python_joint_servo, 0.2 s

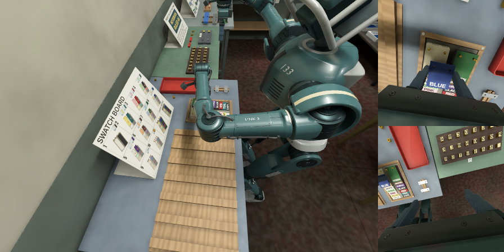R joints 124 80 -92 114 -71 116 -141, 333 -377 1088, 0 -1 -100, -1 -100 1, 110. L joints 80 6 -87 89 -100 93 83, 409 -53 867, -1 1 -100, -1 -100 -1, 57. Torso joints 344. Base. Camera 361 584 1515, 12 -60 -79, -99 -13 -5
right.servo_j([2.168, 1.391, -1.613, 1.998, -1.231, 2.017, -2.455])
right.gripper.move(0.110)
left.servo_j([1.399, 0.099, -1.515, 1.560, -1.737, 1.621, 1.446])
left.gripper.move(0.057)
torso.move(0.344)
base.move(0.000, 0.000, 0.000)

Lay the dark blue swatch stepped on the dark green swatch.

left.servo_j([1.405, -0.034, -1.518, 1.387, -1.745, 1.605, 1.405])
left.gripper.move(0.046)
